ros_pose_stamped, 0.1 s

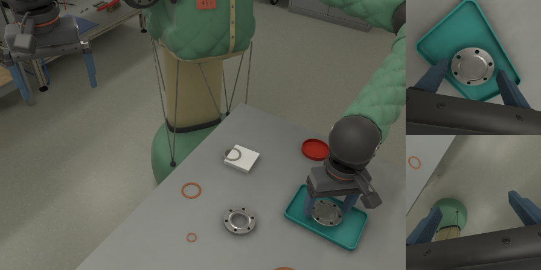R 649 -513 295, 0 0 -100, 0 -100 0, 110. L 904 -28 30, 0 0 -100, -21 -98 0, 80. Camera 1269 -449 691, -69 25 -68, 33 94 1
right_pose: {position: {x: 0.6487, y: -0.5135, z: 0.2952}, orientation: {x: -1.000, y: -0.001, z: 0.001, w: 0.001}}
right_gripper: {position: 0.1100}
left_pose: {position: {x: 0.9041, y: -0.0282, z: 0.0295}, orientation: {x: -0.995, y: 0.104, z: 0.000, w: 0.000}}
left_gripper: {position: 0.0796}

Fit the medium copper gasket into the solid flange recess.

right_pose: {position: {x: 0.6483, y: -0.5135, z: 0.2955}, orientation: {x: -1.000, y: 0.000, z: 0.000, w: 0.000}}
left_pose: {position: {x: 0.8890, y: -0.0505, z: 0.0517}, orientation: {x: -0.995, y: 0.104, z: 0.000, w: 0.001}}
